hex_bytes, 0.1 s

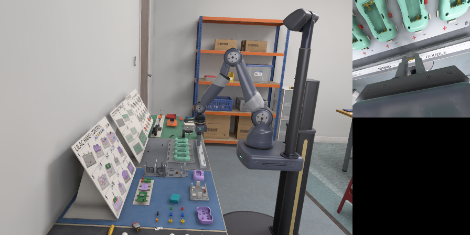R 158 552 1604, 1 100 0, 1 0 100, 20. Base. Camera 582, 1 24 97, 100 -4 0

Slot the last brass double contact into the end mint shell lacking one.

7FD7FE7B8800800800D71800800800
